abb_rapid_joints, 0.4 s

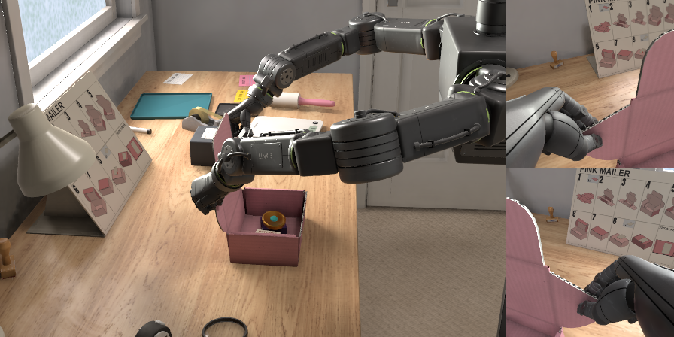R joints 78 52 -90 99 72 -40 69, 577 -139 917, -9 56 -82, 99 -5 -14, 0, tips 13 35 104, 17 44 104, 6 45 105, -8 34 51, -18 33 46. L joints 97 51 -116 99 80 -28 72, 577 149 917, -9 -56 -82, -99 -5 14, 0, tips 13 -33 104, 20 -42 105, 4 -43 105, -8 -34 51, -18 -33 46. Torso joints 698. Base. Camera 306 1399 1590, 14 -89 -43, -99 -14 -2
T_ROB_R: MoveAbsJ [78.0,52.5,-89.7,99.3,71.7,-40.5,68.9], vmax, fine, tool0;
T_ROB_R: g_MoveTo 0.0;
T_ROB_R: Set_thumb [12.9,34.6,104.4];
T_ROB_R: Set_index [17.3,44.1,104.5];
T_ROB_R: Set_middle [6.4,44.6,105.3];
T_ROB_R: Set_ring [-8.2,33.9,51.1];
T_ROB_R: Set_little [-17.6,32.9,46.3];
T_ROB_L: MoveAbsJ [97.0,50.9,-115.6,98.9,79.7,-28.0,71.7], vmax, fine, tool0;
T_ROB_L: g_MoveTo 0.0;
T_ROB_L: Set_thumb [12.6,-33.2,103.6];
T_ROB_L: Set_index [19.9,-42.5,105.3];
T_ROB_L: Set_middle [4.5,-43.3,104.7];
T_ROB_L: Set_ring [-8.2,-33.6,51.2];
T_ROB_L: Set_little [-17.6,-33.0,46.3];
Set_torso [698.0];
Set_base [0.0,0.0,0.0];

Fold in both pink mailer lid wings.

T_ROB_R: MoveAbsJ [77.6,53.0,-89.5,102.0,65.3,-42.1,77.8], vmax, fine, tool0;
T_ROB_R: Set_thumb [16.6,65.3,87.4];
T_ROB_R: Set_index [16.5,30.1,97.3];
T_ROB_R: Set_middle [3.3,29.1,96.3];
T_ROB_R: Set_ring [-8.2,33.8,48.8];
T_ROB_R: Set_little [-17.8,34.4,43.6];
T_ROB_L: MoveAbsJ [97.0,51.6,-115.2,101.8,69.9,-30.1,84.4], vmax, fine, tool0;
T_ROB_L: Set_thumb [16.8,-60.9,88.2];
T_ROB_L: Set_index [15.3,-26.5,97.2];
T_ROB_L: Set_middle [4.1,-29.7,96.2];
T_ROB_L: Set_ring [-8.2,-33.5,48.9];
T_ROB_L: Set_little [-17.8,-34.4,43.7];
Set_base [0.0,0.1,0.0];
